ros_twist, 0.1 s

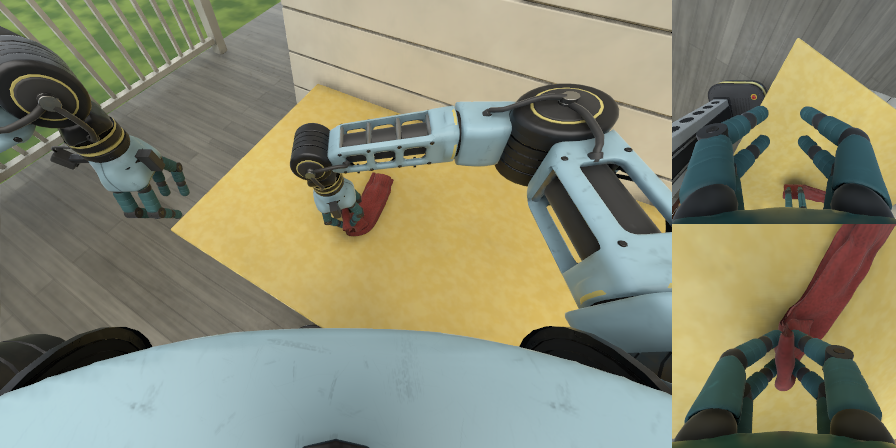R 401 -23 846, 3 -27 -96, 10 -96 28, 3, tips 19 -8 132, 19 11 132, -19 11 133, -19 -9 132. L 362 308 970, 0 0 -100, 100 0 0, 32, tips 18 25 131, 19 -24 131, -19 -24 131, -19 24 131. Base. Head 0 62. Camera 118 2 1343, 47 0 -88, 0 -100 0

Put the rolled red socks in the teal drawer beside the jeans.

right_twist: {linear: {x: 0.004, y: -0.009, z: 0.039}, angular: {x: 0.62, y: 0.11, z: 0.17}}
right_gripper: {position: 0.000}
right_thumb: {thumb_x: 0.000, thumb_y: 0.000, thumb_z: 0.000}
right_index: {index_x: 0.000, index_y: 0.000, index_z: 0.000}
right_middle: {middle_x: 0.000, middle_y: 0.000, middle_z: 0.000}
right_ring: {ring_x: 0.000, ring_y: 0.000, ring_z: 0.000}
left_twist: {linear: {x: 0.000, y: 0.000, z: 0.000}, angular: {x: 0.00, y: 0.00, z: 0.00}}
left_gripper: {position: 0.033}
left_thumb: {thumb_x: 0.000, thumb_y: 0.000, thumb_z: 0.000}
left_index: {index_x: 0.000, index_y: 0.000, index_z: 0.000}
left_middle: {middle_x: 0.000, middle_y: 0.000, middle_z: 0.000}
left_ring: {ring_x: 0.000, ring_y: 0.000, ring_z: 0.000}
cmd_vel: {linear: {x: 0.000, y: 0.000}, angular: {z: 0.00}}
head: {pan: 0.00, tilt: 0.00}
